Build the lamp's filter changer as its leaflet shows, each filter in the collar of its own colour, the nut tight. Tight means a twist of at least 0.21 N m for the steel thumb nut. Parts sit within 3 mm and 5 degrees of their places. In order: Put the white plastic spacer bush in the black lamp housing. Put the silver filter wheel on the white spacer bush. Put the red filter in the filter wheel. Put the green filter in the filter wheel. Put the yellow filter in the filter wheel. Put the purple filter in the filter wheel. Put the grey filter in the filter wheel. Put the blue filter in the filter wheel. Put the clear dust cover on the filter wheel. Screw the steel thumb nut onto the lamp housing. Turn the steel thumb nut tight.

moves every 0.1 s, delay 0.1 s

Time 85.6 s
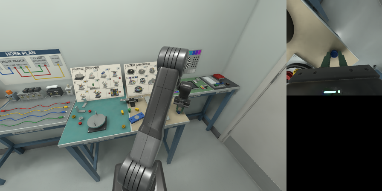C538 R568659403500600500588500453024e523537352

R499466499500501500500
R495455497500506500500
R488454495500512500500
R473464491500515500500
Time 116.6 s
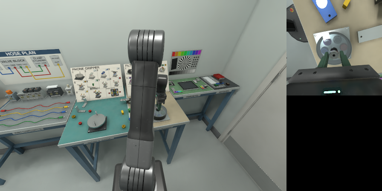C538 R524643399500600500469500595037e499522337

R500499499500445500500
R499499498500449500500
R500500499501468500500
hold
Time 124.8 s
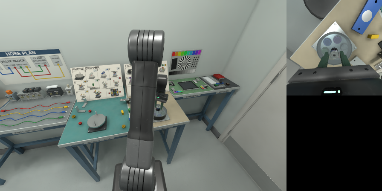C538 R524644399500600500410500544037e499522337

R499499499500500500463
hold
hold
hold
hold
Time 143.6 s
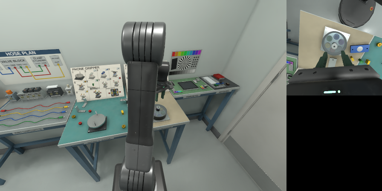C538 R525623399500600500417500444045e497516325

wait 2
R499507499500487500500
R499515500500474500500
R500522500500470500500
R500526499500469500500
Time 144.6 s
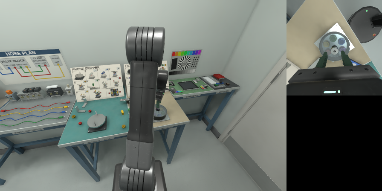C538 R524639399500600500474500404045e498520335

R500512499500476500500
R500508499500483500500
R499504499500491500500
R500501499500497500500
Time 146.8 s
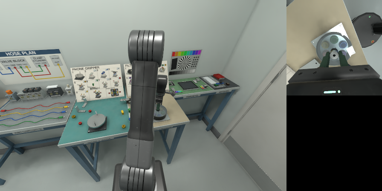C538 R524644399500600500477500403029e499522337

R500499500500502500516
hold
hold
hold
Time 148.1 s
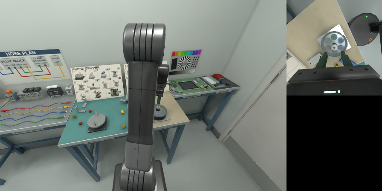C538 R525624399500600500475500403045e497516326

hold
hold
hold
hold
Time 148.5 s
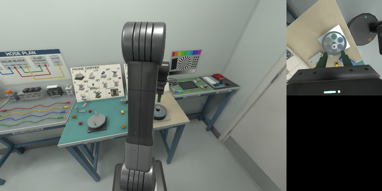C538 R525623399500600500475500403045e497516325

hold
hold
hold
hold
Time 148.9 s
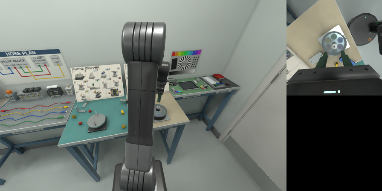C538 R525623399500600500475499403045e497516325

hold
hold
hold
hold
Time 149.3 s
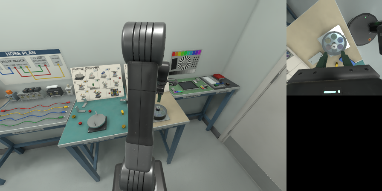C538 R525623399500600500475499403045e497516325

done
